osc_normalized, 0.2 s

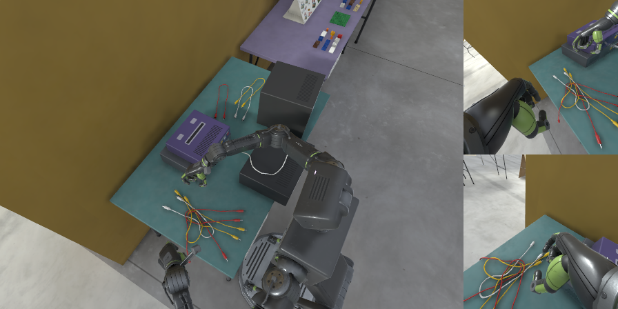R 550 1 203, -18 39 -90, 94 34 -4, 26, tips 16 18 107, 16 75 107, 6 43 74, -10 41 66, -22 39 60. L 411 281 284, -7 -29 -95, -99 16 2, 11, tips 18 -29 107, 17 -65 108, 6 -44 74, -10 -40 66, -22 -39 59. Base. Camera 126 371 1391, 26 -44 -86, -86 -51 0

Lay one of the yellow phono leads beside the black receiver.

[-0.002, 0.106, -0.163, 0.031, -0.001, 0.171, 0.46, 0.000, 0.000, 0.000, 0.000, 0.000, 0.000, 0.000, 0.000, 0.000, 0.000, 0.000, 0.000, 0.000, 0.000, 0.000, 0.053, -0.094, -0.258, 0.048, -0.008, -0.052, 0.77, 0.000, 0.000, 0.000, 0.000, 0.000, 0.000, 0.000, 0.000, 0.000, 0.000, 0.000, 0.000, 0.000, 0.000, 0.000, 0.000, 0.000, 0.000]
